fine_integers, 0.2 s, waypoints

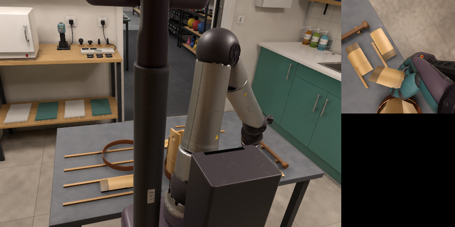R 284 -307 92, 69 11 -72, -62 -42 -66, 34, tips 14 14 124, 15 80 126, 6 45 63, -10 43 56, -22 41 51. Base. Camera -422 251 729, 83 -30 -47, -31 -95 7
28417,-30741,9212,-21657,13120,-7900,3386,1439,1381,12432,1466,8036,12556,645,4497,6264,-1002,4282,5577,-2182,4130,5129,0,0,0

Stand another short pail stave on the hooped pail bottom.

26248,-30203,10013,-19610,14945,-7049,1924,1525,2705,12302,1617,6724,12443,644,4499,6297,-1014,4312,5549,-2147,4127,5136,0,-10,0
